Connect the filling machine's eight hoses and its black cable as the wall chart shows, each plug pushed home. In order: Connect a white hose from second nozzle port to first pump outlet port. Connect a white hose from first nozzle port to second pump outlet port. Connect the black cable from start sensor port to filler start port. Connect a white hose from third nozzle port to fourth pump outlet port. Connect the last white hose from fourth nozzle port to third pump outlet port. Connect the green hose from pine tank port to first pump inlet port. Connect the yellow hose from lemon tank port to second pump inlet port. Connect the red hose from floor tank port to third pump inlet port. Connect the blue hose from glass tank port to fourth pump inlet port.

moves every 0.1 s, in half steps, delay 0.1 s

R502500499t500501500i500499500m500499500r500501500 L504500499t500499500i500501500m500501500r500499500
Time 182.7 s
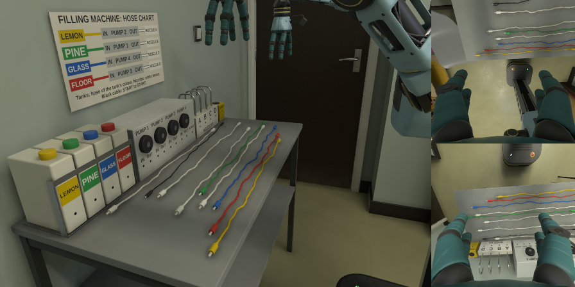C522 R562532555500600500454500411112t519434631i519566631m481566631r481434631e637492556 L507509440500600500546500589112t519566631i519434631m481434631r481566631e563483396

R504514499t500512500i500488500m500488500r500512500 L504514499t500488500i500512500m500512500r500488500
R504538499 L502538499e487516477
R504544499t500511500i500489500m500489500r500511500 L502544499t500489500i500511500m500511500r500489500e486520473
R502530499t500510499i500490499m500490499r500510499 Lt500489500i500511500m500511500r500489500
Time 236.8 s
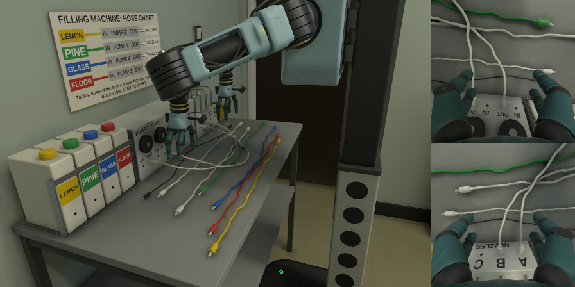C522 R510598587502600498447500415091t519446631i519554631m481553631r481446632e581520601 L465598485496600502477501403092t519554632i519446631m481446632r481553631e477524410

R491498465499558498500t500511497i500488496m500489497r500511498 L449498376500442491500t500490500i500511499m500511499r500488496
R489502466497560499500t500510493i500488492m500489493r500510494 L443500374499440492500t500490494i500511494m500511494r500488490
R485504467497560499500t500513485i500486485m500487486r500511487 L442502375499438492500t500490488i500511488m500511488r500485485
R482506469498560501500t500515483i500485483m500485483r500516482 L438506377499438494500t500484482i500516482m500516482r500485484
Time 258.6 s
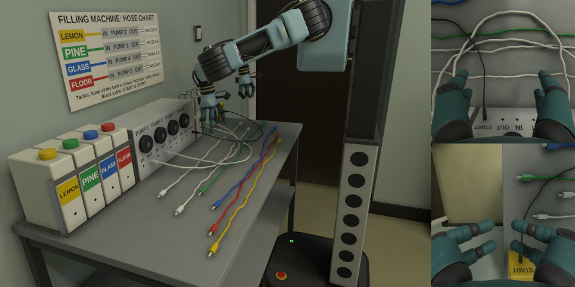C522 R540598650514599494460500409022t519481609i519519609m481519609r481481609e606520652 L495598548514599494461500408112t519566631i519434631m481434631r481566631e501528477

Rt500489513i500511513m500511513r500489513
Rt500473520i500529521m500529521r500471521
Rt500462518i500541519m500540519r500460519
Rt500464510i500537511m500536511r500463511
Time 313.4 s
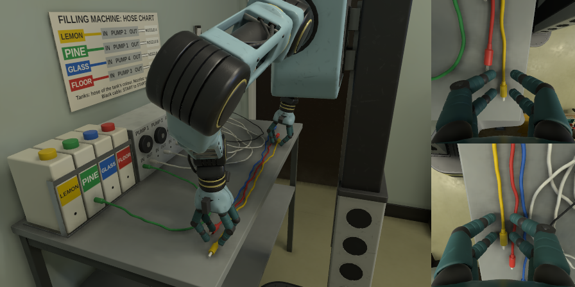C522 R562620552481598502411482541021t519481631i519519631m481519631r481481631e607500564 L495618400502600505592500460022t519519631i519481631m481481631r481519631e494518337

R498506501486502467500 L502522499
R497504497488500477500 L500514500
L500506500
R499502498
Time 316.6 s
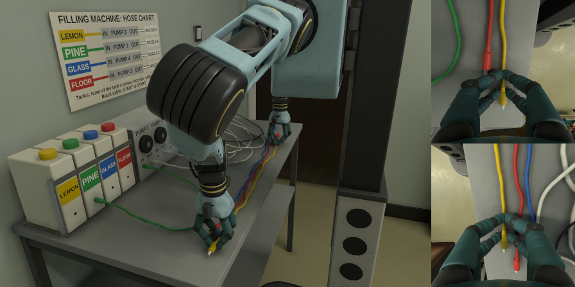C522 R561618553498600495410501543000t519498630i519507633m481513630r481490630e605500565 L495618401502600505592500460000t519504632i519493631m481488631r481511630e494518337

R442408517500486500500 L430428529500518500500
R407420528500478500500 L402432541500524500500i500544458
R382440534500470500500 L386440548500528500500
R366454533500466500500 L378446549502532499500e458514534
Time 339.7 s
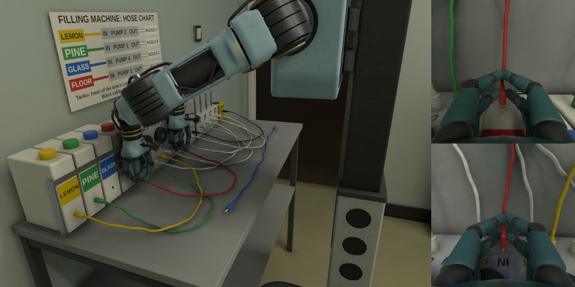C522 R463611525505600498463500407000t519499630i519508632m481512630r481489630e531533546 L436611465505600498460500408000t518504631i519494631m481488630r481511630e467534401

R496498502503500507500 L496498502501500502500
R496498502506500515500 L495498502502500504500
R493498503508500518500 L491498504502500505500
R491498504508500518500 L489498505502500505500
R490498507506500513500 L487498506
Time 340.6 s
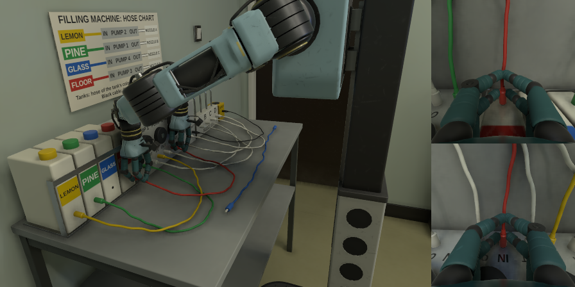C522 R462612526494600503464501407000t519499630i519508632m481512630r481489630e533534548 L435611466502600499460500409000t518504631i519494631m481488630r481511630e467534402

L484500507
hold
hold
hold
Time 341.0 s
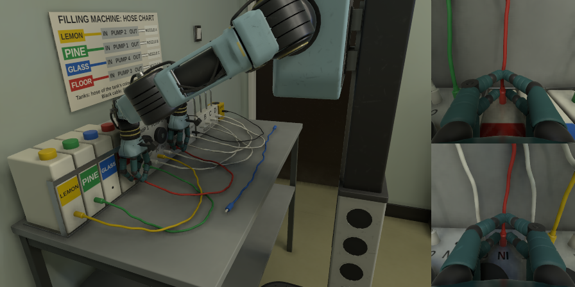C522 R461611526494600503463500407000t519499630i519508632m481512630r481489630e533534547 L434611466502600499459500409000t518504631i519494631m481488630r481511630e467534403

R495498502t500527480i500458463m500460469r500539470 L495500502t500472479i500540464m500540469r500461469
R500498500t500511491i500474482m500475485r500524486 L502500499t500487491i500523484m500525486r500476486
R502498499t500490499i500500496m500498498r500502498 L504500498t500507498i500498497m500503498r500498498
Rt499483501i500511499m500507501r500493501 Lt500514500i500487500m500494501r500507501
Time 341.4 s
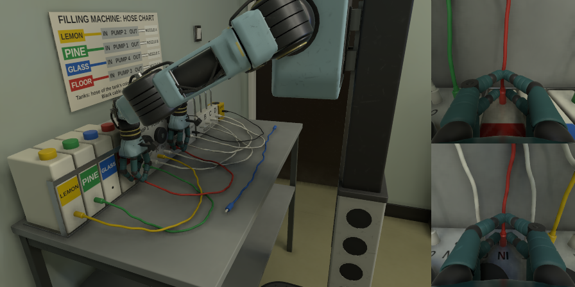C522 R461611526494600503463500407000t519496629i519507631m481512630r481488630e533533548 L434611466502600499460500409000t518506630i519494630m481487630r481512630e466534401

Rt499482502m500507501r500493501 Lt500514501i500485501m500493501r500508501
Rt499484502m500507501r500493501 Li500484502m500493501r500507501
Rt500495501m500504501r500494501 Lt500503501i500494501m500496501r500504501
R506494499t500501500m500501500 L505494496i500499500m500499500r500501500
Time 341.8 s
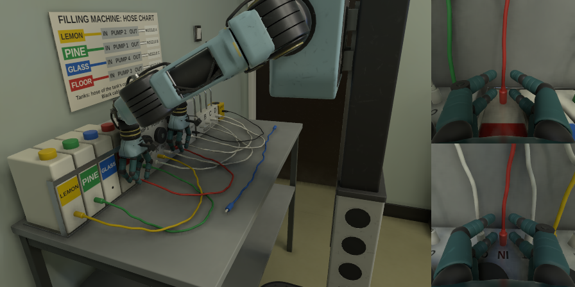C522 R461611527493600503463500407023t518478631i519518631m481519631r481481631e534533549 L434611466501600499460500409024t518520631i519480631m481481631r481519631e466534400

R515476495 L510480493i500502500m500501500r500499500e494488492
R533452490r500501500 L521462489e490480476
R562434492499508498500m500499500r500502500 L542444481500498500500
R594432505498516496500 L562436473499492498500
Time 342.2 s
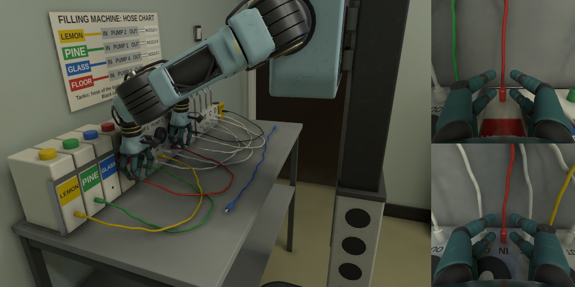C522 R465605526493600503462500407021t518481631i519518631m481519631r481480631e538531553 L437606464501600499460500408021t518519631i519481631m481481631r481519631e465531396

R614450535496532495500r500502500 L581444465499478498500
R623472566493544494500e607470564 L589460459499462498500
R626488589492552492500 L588478457500452496500
R624494598492554492500 L583490459500448496500
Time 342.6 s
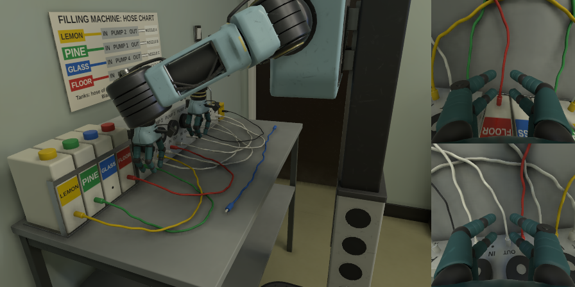C522 R482598532494600502446499416021t518481631i519518631m481518631r481481631e550528562 L449598459501600500473500404021t518519631i519481631m481481631r481519631e465530387

R625496600492556492500 L579498461499446494500
R625498600494556492500 L576500460500446496500
R626500602495556493500 L576504460500446496500
R623502601495556493500 L576508460500446496500
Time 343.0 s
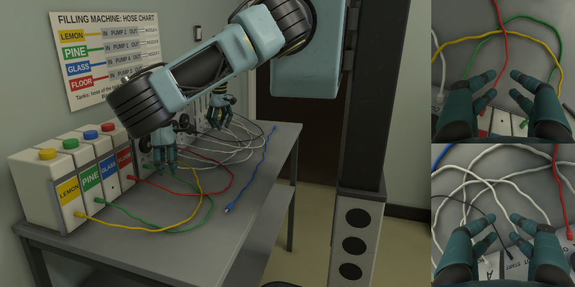C522 R506598552499600499419498441021t518481631i519518631m481518631r481482631e577518570 L464598452503600501509501400021t518519631i519481631m481482631r481519631e469532375

R621504602496556495500 L576512460498446496500
R621506602496556495500 L574516459498446496500
R621508602497556497500 L574520459499448498500e522508462
R619508603497556497500 L572522460501448497500
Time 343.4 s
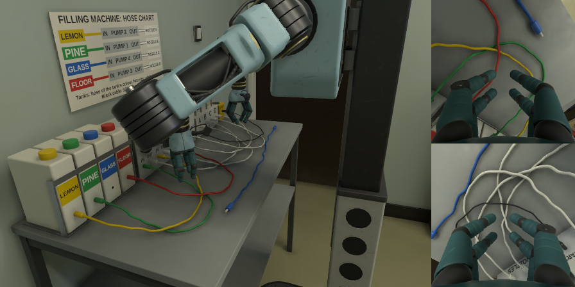C522 R527599570500600496404499471021t518481631i519518631m481518631r481482631e595508569 L477601445504600502540500408021t518519631i519481631m481482631r481519631e473535368

R619510603499554498500 L571526458502448499500
R619510603499554498500 L571528458499446498500
R618512603500554500500 L571530458499446498500
R617512602500554500500 L569530459499448498500
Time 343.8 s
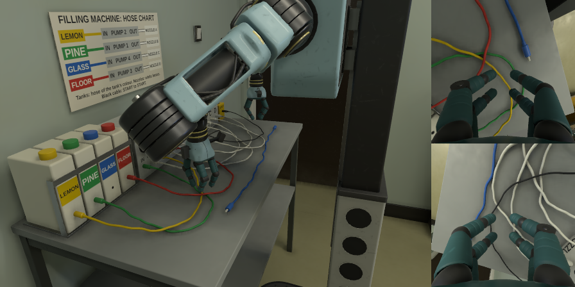C522 R547601587499600495400499503021t518481631i519518631m481518631r481482631e604500565 L489605438504600503567500425021t518519631i519481631m481482631r481519631e478537362

R613512599500552500500e522492490 L564530461500452500500
R606512593502548499500 L556528464500458500500
R586510576502538499500 L546522471500466500500
R566506556502528499500 L534516478500474500500
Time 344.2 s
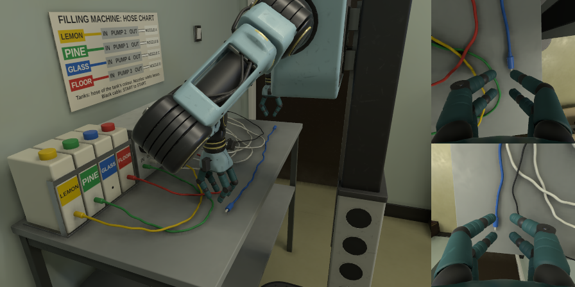C522 R565604604497600495405499532021t518481631i519518631m481518631r481482631e606499564 L499610432503600504584500446021t518519631i519481631m481482631r481519631e483539357

R538502531502516499500 L520510487
R517500514502508499500
hold
hold
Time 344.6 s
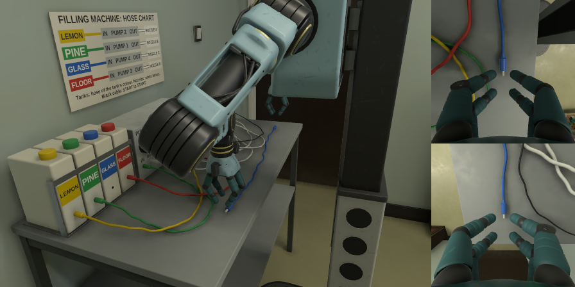C522 R570604608497600495408499539021t518481631i519518631m481518631r481482631e606500564 L501611431502600504587500451021t518519631i519481631m481482631r481519631e485539355

hold
R495514483 L508506514502498499500
R488530468499498498500 L517512530
R481546456499496498500 L527518547
R479552452499494498500 L530522553500498500500
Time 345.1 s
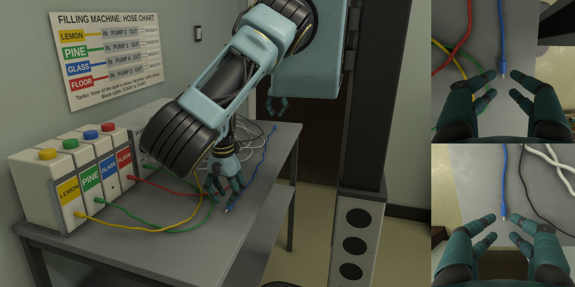C522 R569608606498600495408500538021t518481631i519518631m481518631r481482631e605501565 L503613434503600505588500452021t518519631i519481631m481482631r481519631e485543360

R481558456 L527530547e500540555
R487556464500496500500 L522536536
R491550475 L513536520
R496536486 L508532508
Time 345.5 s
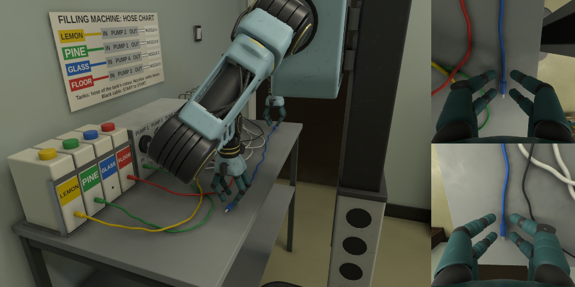C522 R565618599498600495407500536021t518481631i519518631m481518631r481482631e601505566 L507618442503600504588500452021t518519631i519481631m481482631r481519631e485550368

R499522494 L502520499
hold
hold
hold
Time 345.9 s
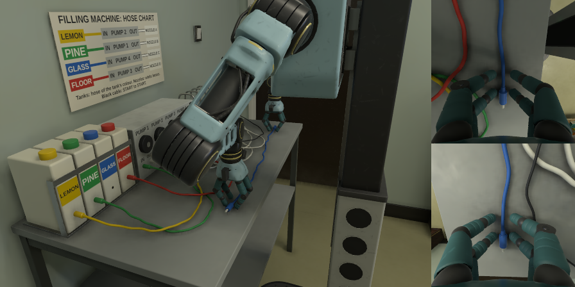C522 R565621598498600495406500535021t518481631i519518631m481518631r481482631e600507567 L508621443503600505588500452021t518519631i519481631m481482631r481518631e486550368

Rt500505500i500496500m500495500r500505500 Lt500495500i500504500m500505500r500495500
R502502499
Rt500505500i500496500 Lt500495500i500504500
Rt500505500i500496500m500495500r500505500 Lt500495500i500504500m500505500r500495500
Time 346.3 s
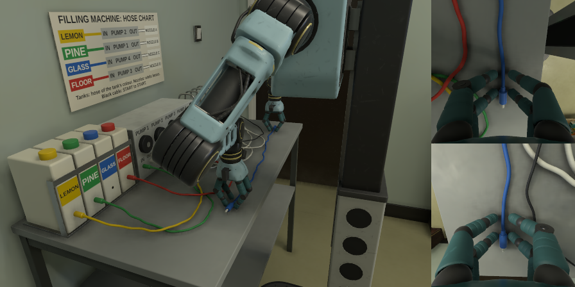C522 R565621598498600495406500535013t518486631i519515631m481516631r481485631e600507567 L508621443503600504588500452013t518514631i519485631m481485631r481515631e486550368

Rt500505500i500496500m500495500r500505500 Lt500495500i500504500m500505500r500495500
Rt500505500i500496500m500495500r500505500 Lt500495500i500504500m500505500r500495500
Rt500505500i500496500m500499500r500501500 Lt500495500i500504500m500500499r500500499
Rt500505500i500496500r500500499 Lt500495500i500504500m500500499r500500499
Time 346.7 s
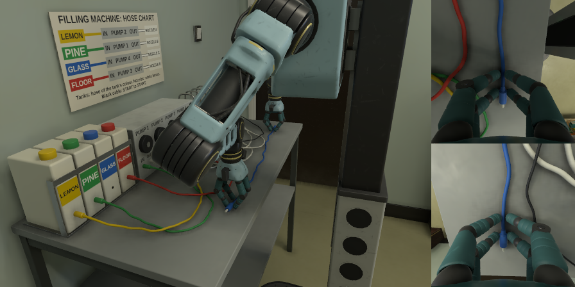C522 R565621598498600496406500535004t518491631i519511631m481515632r481486632e600507567 L508621443502600504588500452003t518508631i519489631m481486632r481514632e485550368

Rt500505500i500496500 Lt500495499i500504500
Rt500506499i500495500 Lt500494500i500505500
Rt500506500 Lt500494499m500499500r500501500
Rt500506499i500493499 Lt500494499i500507499
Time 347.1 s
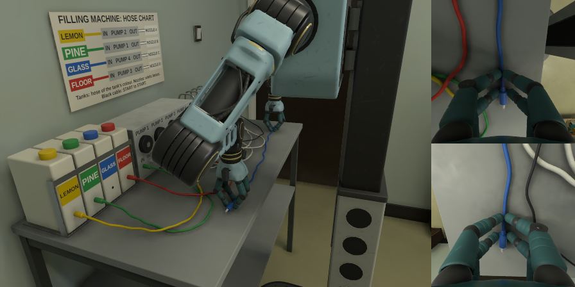C522 R565621598498600496406500535000t518494632i519510632m481514631r481485631e600507567 L508621443503600504588500452000t518506632i519490632m481485631r481514631e486550368

Rt500504498i500496498m500498499r500502499 Lt500496498i500505498m500501500r500499500
Rt500516491i500476487m500478490r500521491 Lt500484491i500523487m500520491r500480491
Rt501528481i500460471m500462475r500537476 Lt500472481i500539471m500536477r500464477
Rt501535473i500453457m500454462r500545463 Lt500465472i500547457m500544464r500456464
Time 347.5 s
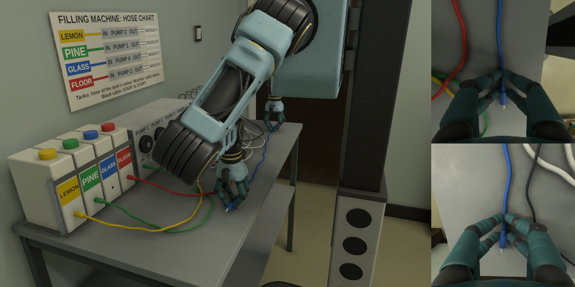C522 R565621598498600495406500535000t518495632i519509632m481513631r481488630e600507567 L508621443503600505588500452000t518505632i519491632m481487630r481512630e486550368

Lt500466473i500546458m500543465
R501500497i500455458r500543464 Lt500467475m500542466
Rt500532475 Li500544460r500458466
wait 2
R505472496 L501472497
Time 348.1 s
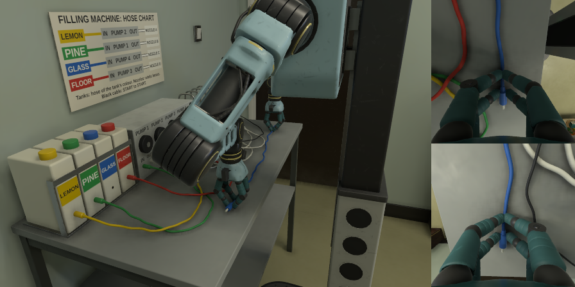C522 R565621598498600495406500535000t518497631i519507631m481512630r481489630e600507567 L508621443503600504588500452000t518504631i519493631m481488630r481511630e486550368

R508440494500498500500 L499442498
R519400487500492500500 L489406505500506500500
R523380479500482500500 L472392510500514500500
R499386472500472500500 L436400513500526500500
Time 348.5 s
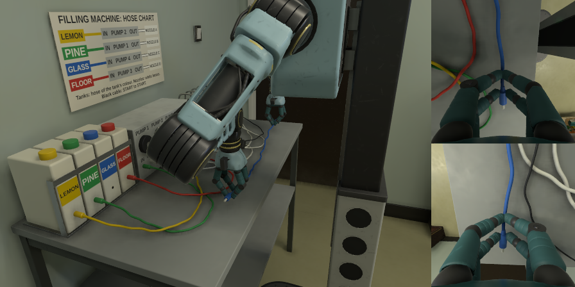C522 R567608597499600495405500531000t518497631i519507631m481512630r481489630e607498563 L506608444503600505587500450000t518504631i519493631m481488630r481511630e483547368

R460408468500466500500 L403418512500532500500
R410440470499464498500 L376444506500534500500e456440495
R376462472497466499500 L367462500500532500500
R356480471497468499500 L370474494500532500500
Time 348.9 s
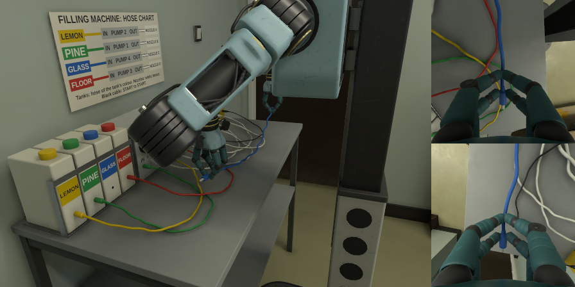C522 R559596592500600496401500514000t518497631i519507631m481512630r481489630e610493561 L490598445503600504577500436000t518504631i519493631m481488630r481511630e477541368

R355488468498468501500 L378482490500530500500
R358494455500466500500 L390488487501534502500
R364496444501464502500 L399492488501536502500
R368500429501460502500 L408496490501542502500
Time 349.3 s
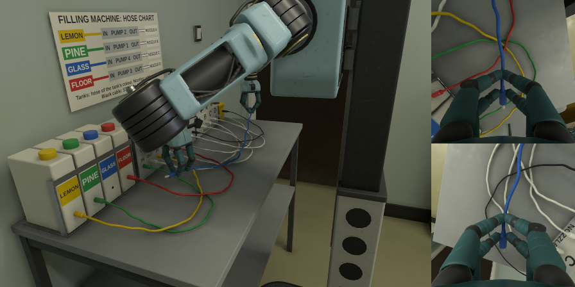C522 R531594585502600495400501491000t518497631i519507631m481512630r481489630e596506568 L467595444505600503561500421000t518504631i519493631m481488630r481511630e473532366

R376504417501456502500 L418500492501544502500
R383506403501452502500e408552510 L429506492501548502500
R392508394501448502500 L438508492501552502500
R400510391501444502500 L447512493500554500500
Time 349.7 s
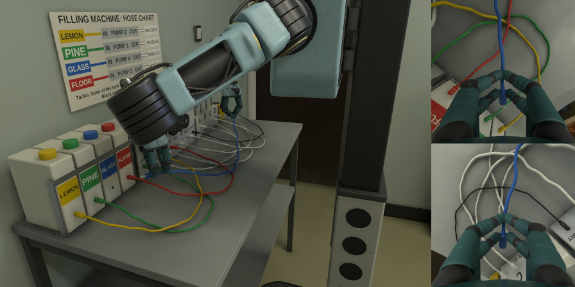C522 R510596570503600495407501464000t519498630i519507631m481512630r481489630e581515570 L454596443505600502537500407000t519504631i519493631m481488630r481511630e471531368

R409514392500442500500 L454514494501556502500
R418516398498442501500 L462516497501558502500
R428518407498444501500 L468518497501558502500
R438522418498444501500 L473522499501558502500
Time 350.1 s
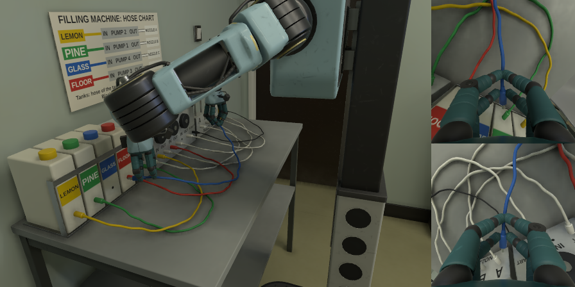C522 R496598555504600496422501438000t519498630i519507631m481512630r481489630e569521569 L447598442506600501508500400000t519503631i519493631m481488630r481511630e469530370

R443528431501442502500 L475528502501558502500
R437540451501444502500t500531476 L463540510501556502500
R428550470501450502500 L448550516500550500500
R431552491500462500500 L443552521500538500500e488510562
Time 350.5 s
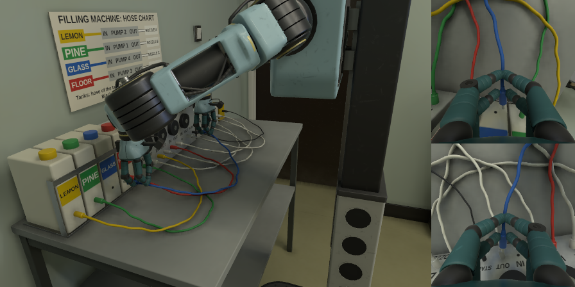C522 R484605543505600498450501414000t519498630i519507631m481512630r481489630e552529562 L440605444506600499470501405000t519503631i519493631m481488630r481511630e468532377

R441544504500476500500 L448544521499524503500
R465526509501488502500 L467526514499512503500
L487510506
L500500500501502502500
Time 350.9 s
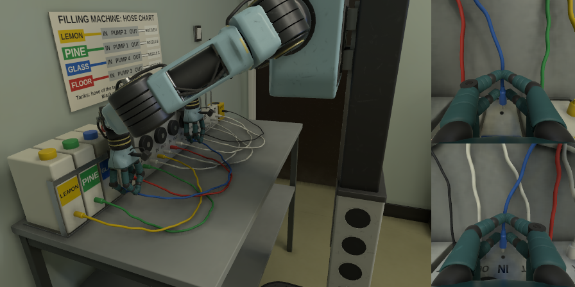C522 R476611544506600498460501409000t519498630i519507631m481512630r481489630e545532557 L433611447506600498460500408000t519503631i519493631m481488630r481511630e467533384

hold
hold
Lt500468475
hold
